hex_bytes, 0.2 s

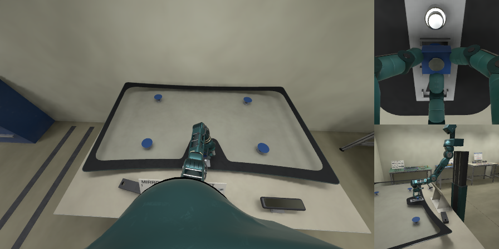R 127 821 373, -2 100 -4, -85 1 53, 28, tips 0 -26 151, 22 13 151, -14 8 149. Base. Camera 900, 0 79 61, 100 0 0

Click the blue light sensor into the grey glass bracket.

7FA7FE84E7EE7E580FE9B8008008008017F4801800800800800800800
